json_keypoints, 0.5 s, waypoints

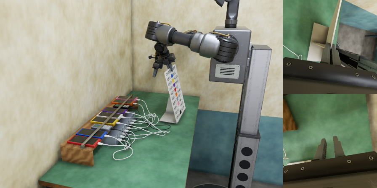R 599 -423 232, 26 -1 -97, -3 -100 0, 20. L 412 -185 347, -27 -41 -87, -96 4 27, 3. Base. Camera 84 1434 732, 30 -89 -33, -95 -32 0
{"right": {"points": [568.2, -422.0, 347.8, 600.0, -403.1, 232.0, 598.8, -442.8, 232.0]}, "left": {"points": [443.6, -135.6, 451.4, 400.8, -184.7, 350.0, 422.7, -185.5, 343.7]}, "base": [0.0, 0.0, 0.000]}

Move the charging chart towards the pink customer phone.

{"right": {"points": [568.0, -422.0, 348.0, 599.8, -403.0, 232.1, 598.6, -442.8, 232.1]}, "left": {"points": [487.7, -131.7, 448.8, 443.5, -178.1, 346.9, 462.6, -180.2, 341.5]}}
